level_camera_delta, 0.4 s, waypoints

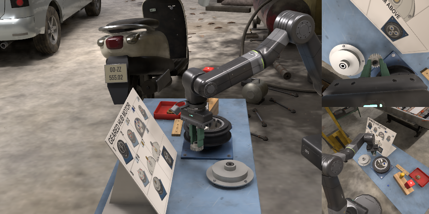R 94 707 1392, 0 100 0, -65 0 76, 23. Base. Camera 806, -2 38 92, 100 4 0

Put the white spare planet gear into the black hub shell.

R531436539500536500477 B500500500
